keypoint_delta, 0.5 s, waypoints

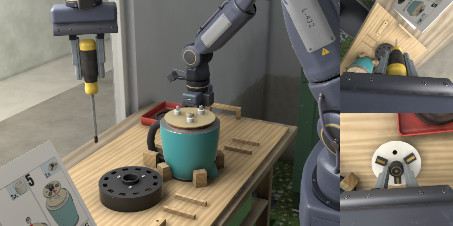R 71 604 1373, 1 100 0, 48 0 88, 31. L -151 274 885, 1 100 -1, -99 1 -11, 29. Base. Camera 652, -1 38 93, 100 2 0

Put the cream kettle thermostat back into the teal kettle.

R496343478503499506496499493 L500500500528499503471500497 B500500500
